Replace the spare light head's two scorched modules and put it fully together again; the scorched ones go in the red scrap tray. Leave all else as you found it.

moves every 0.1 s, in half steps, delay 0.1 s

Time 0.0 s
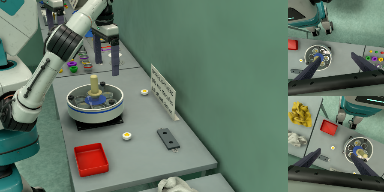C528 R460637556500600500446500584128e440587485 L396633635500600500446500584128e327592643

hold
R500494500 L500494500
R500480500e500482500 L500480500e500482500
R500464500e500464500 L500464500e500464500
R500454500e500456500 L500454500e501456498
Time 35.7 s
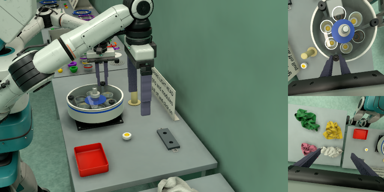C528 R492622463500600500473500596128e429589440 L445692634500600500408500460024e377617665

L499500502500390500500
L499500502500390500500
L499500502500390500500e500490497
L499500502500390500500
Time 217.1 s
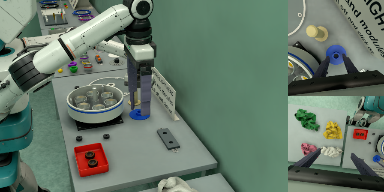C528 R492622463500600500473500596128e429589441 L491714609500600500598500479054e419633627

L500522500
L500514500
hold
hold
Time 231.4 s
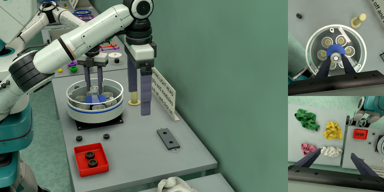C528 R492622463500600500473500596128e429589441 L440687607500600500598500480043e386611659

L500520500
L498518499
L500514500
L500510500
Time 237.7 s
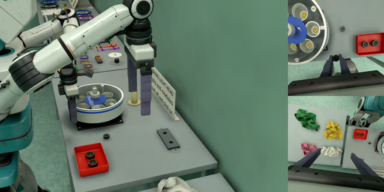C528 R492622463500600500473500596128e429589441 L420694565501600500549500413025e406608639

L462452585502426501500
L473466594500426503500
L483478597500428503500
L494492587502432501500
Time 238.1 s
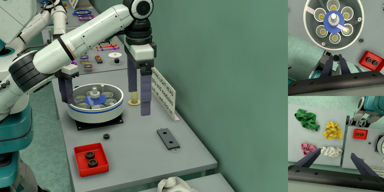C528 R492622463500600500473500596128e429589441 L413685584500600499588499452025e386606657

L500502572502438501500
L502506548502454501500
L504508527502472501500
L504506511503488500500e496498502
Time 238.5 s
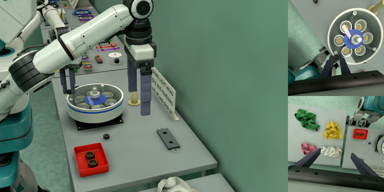C528 R492622463500600500473500596128e429589441 L413685597500600499600500491025e377610663

L502504504e498494499
hold
L500502500500500500500
hold
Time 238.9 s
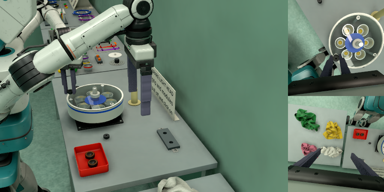C528 R492622463500600500473500596128e429589441 L413685598500600500600500494025e376609663

L500500500
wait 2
L499506502
L499514502
L499520502
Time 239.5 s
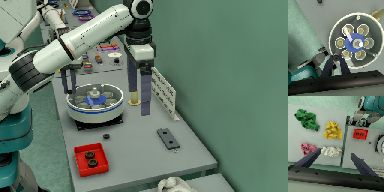C528 R492622463500600500473500596128e429589441 L413686598500600500600500494025e377610663

L499520502
L499518502
L500514500
L500512500
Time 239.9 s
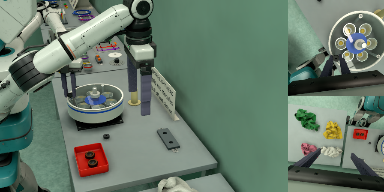C528 R492622463500600500473500596128e429589441 L413691599500600500600500494025e377611663

L502510501
L500506500
L500502500499500502500
hold
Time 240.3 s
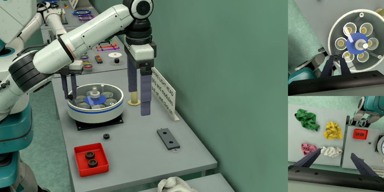C528 R492622463500600500473500596128e429589441 L413692598500600500600500494025e377612664

hold
L499502502500528500500
L499500502500558500500
L499500502502582501500e503504500
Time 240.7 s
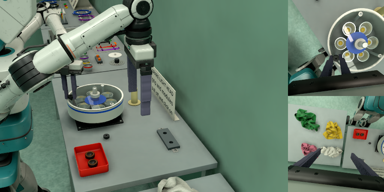C528 R492622463500600500473500596128e429589441 L413692598500600500598500480025e377613664

L499500502502600501500
L499500502500608500500
L499500502500608500500e502508501
L499500502502608501500
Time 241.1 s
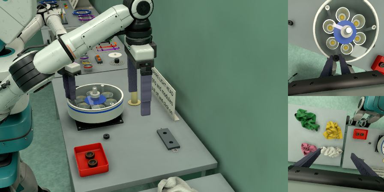C528 R492622463500600500473500596128e429589441 L413692598500600500558500419025e378615664

L499500502502608501500
L499500502500608500500
L499500502500608500500e502508501
L497500503502608501500
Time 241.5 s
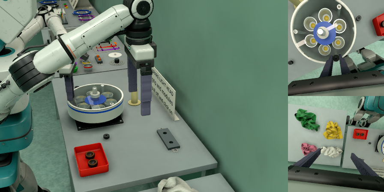C528 R492622463500600500473500596128e429589441 L413692598500600500480500402025e378617665

L497500503500608500500
L497500503500608500500e500506500
L497500503503610500500
L499500504501608498500
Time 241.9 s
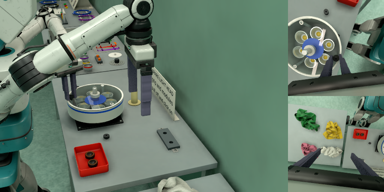C528 R492622463500600500473500596128e429589441 L413692598500600500414500449025e379619665

L499500504501608498500e499508502
L499500504501608498500
L500500503501608498500
L500500503501608498500e500502500
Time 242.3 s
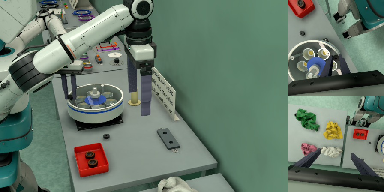C528 R492622463500600500473500596128e429589441 L413692598500600499404500528025e379621666

L500500503501608498500
L500500503501608498500
L500500503501608498500
L500500503501608498500e499504502
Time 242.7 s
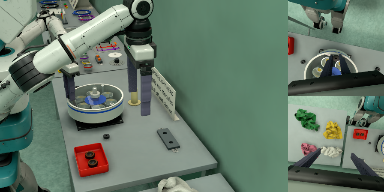C528 R492622463500600500473500596128e429589441 L413692598500600500456500590025e379623666

L500500503500608497500
L500500503498610499500
L500500503500606500500
L502500501500590500500e502504501
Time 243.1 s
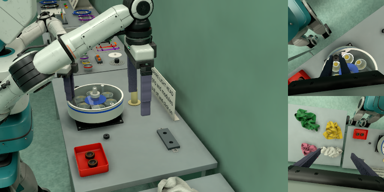C528 R492622463500600500473500596128e429589441 L413692598500600500536500593025e379625666

L502500501500564500510
L502500501500510500500
L502500501500458500500
L502500501500420500500e497492500
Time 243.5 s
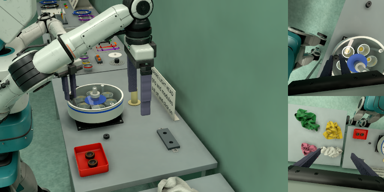C528 R492622463500600500473500596128e429589441 L413692598500600500560500580025e380625666

L502500501500398500500
L500500500500390500500
L498500499500390500500e498490499
L498500499500392500500
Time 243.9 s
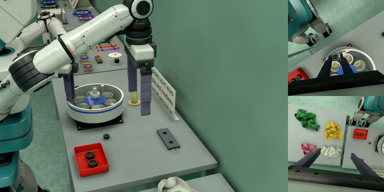C528 R492622463500600500473500596128e429589441 L413692599500600500488500599035e379623666

L500500500500392500500
L500500500500390500500e498488499
L500500500500390500500
L500500500498392499500
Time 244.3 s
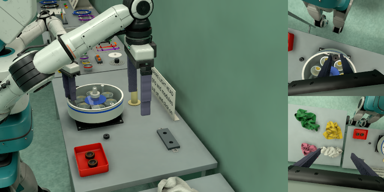C528 R492622463500600500473500596128e429589441 L413692599500600501419500558035e379621665

L500500500498392499500
L500500500500390500500e498486499
L500500500500390500500
L500500500500390500500
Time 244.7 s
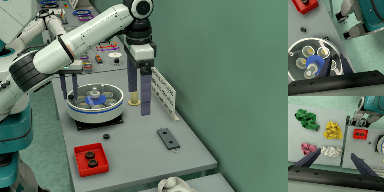C528 R492622463500600500473500596128e429589441 L413692599500600501402500479035e379619665

L500500500500392500500
L500500500500392500500e498488499
L500500500500390500500
L500500500500390500500
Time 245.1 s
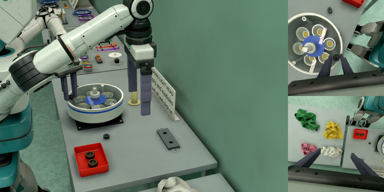C528 R492622463500600500473500596128e429589441 L413692599500600501450500414035e379617665

L500500500500392500500e497486497
L500500500500392500500
L500498500500390500500
L500500500500390500500
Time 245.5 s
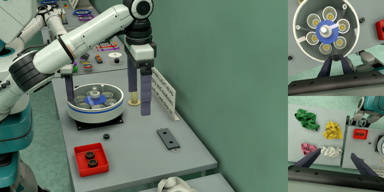C528 R492622463500600500473500596128e429589441 L413692599499600500530500405035e378615664

L500500500500392500500e497488497
L500500500500392500500
L500500500500394500483
L498500499500408500500
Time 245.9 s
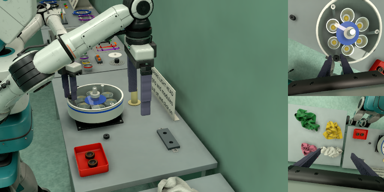C528 R492622463500600500473500596128e429589441 L413692599500600500591500458035e377613664

L500500500500430500500e499486494
L500500500500462500500
hold
L500500500500498500500
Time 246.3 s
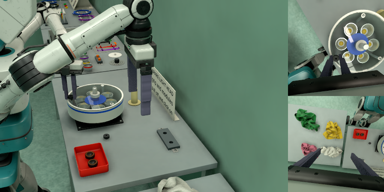C528 R492622463500600500473500596128e429589441 L413692599500600499600500499025e377612664

hold
L500500500500500500490
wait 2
L500500500500528500500
L500500500500558500500
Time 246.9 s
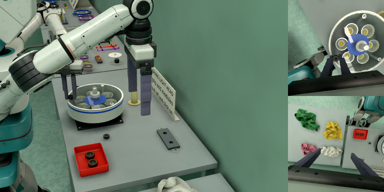C528 R492622463500600500473500596128e429589441 L413692599500600499600500491024e377612664

L500500500500584500500
L500500500500600500500
L499500502500608500500e503508500
L497500500500610500500
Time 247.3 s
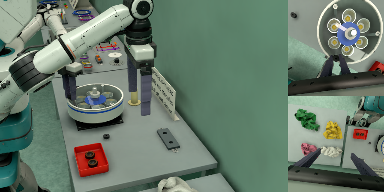C528 R492622463500600500473500596128e429589441 L413692598500600499569500428024e378614664

L497500500500610500500
L497500500500608500500
L499500502501608498500e502506501
L499500502500610500500
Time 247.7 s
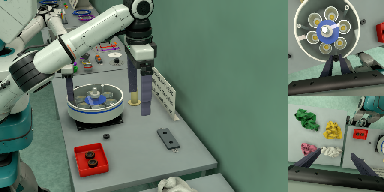C528 R492622463500600500473500596128e429589441 L413692598500600500494500400024e379617665

L497500503500610500500
L497500503500610500500e499506502
L497500503500610500500
L497500503500610500500
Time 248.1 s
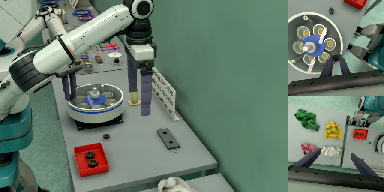C528 R492622463500600500473500596128e429589441 L413692598500600500422500438024e379619665

L499500504500608500500
L499500504500608500500e497502500
L499500504501610498500
L499500504501610498500
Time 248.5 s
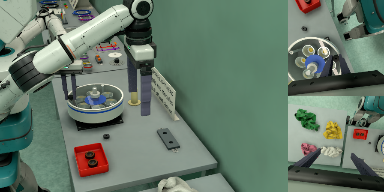C528 R492622463500600500473500596128e429589441 L413692598500600500401500516024e379620665

L499500504501608498500
L500500503501608498500e502508501
L502500504501610498500
L502500504501610498500
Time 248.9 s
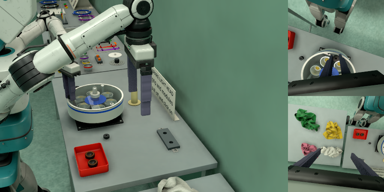C528 R492622463500600500473500596128e429589441 L413692598500600500446500584024e379623666

L502500504501608498500e499506502
L500500503501608498500
L502500501500610500500e499502502
L502500501500606500500
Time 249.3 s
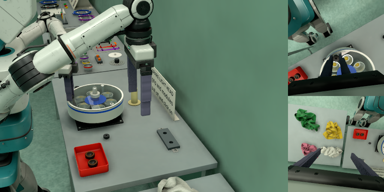C528 R492622463500600500473500596128e429589441 L413692598500600500526500597024e380624666

L502500501498590499500
L502500501498566499510
L502500501500512500500
L502500501500458500500e497490500
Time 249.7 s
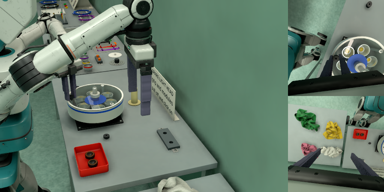C528 R492622463500600500473500596128e429589441 L413692599500600500564500577034e380625666

L500500500500420500500
L498500499500400500500
L498500499500392500500
L500500500500390500500e497488500
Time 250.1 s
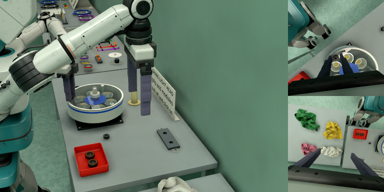C528 R492622463500600500473500596128e429589441 L413692599500600500499500600034e379624666

L500500500500390500500
L500500500500390500500
L500500500500392500500
L500500500500392500500e498490499
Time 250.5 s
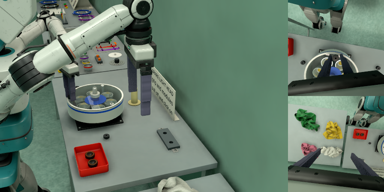C528 R492622463500600500473500596128e429589441 L413692599500600500425500566034e379622666

L500500500500390500500
L500500500500390500500
L500500500500392500500e498490499
L500500500500392500500
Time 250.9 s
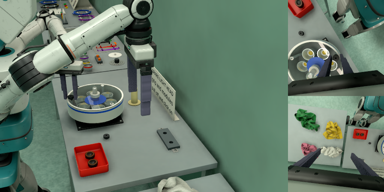C528 R492622463500600500473500596128e429589441 L413693599500600500401500489034e379620665

L500500500501390498500
L500500500501390498500e498490499
L500500500500392500500
L500500500500392500500
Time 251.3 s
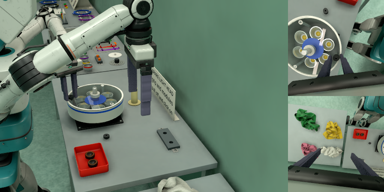C528 R492622463500600500473500596128e429589441 L413693599500600500441500419034e379618665

L500500500500390500500e497486497
L500500500500390500500
L501498498500390500500
L500500500500392500500
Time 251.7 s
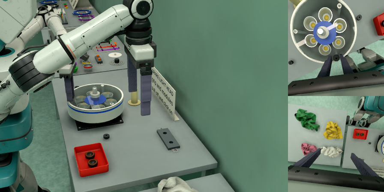C528 R492622463500600500473500596128e429589441 L413692599499600500521500402034e378616664

L500500500500392500500e497488497
L500500500500390500500
L500500500500390500500
L500500500500394500483e498488496
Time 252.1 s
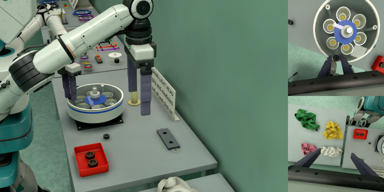C528 R492622463500600500473500596128e429589441 L413692599500600499586500449034e378614664

L500500500500410500500
L500500500500430500500
L500500500500462500500
L500500500500488500500
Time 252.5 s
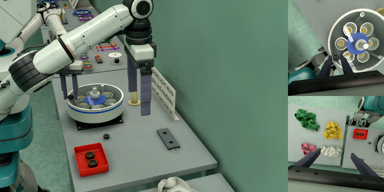C528 R492622463500600500473500596128e429589441 L413692599500600499600500499025e377613664

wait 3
L500500500500500500490
hold
hold
L500500500500528500500
L500500500500558500500
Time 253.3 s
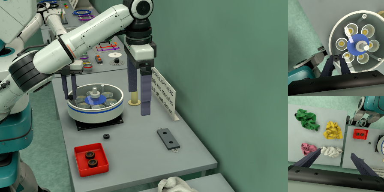C528 R492622463500600500473500596128e429589441 L413692599500600499600500491025e377613664

L500500500500584500500e503504500
L498500499500600500500
L498500499500608500500
L497500500500610500500
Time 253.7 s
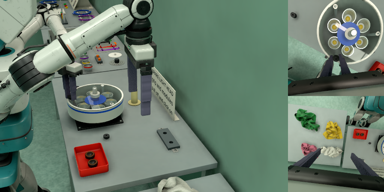C528 R492622463500600500473500596128e429589441 L413693598500600500569500428025e378615664

L497500500500608500500e502506501
L497500500500608500500
L497500500500610500500
L496500502500610500500e499508502
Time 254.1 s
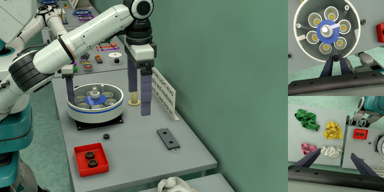C528 R492622463500600500473500596128e429589441 L413693598499600500494500400025e379617664

L497500503500610500500
L497500503500610500500
L497500503500608500500e499510504
L497500503500608500500
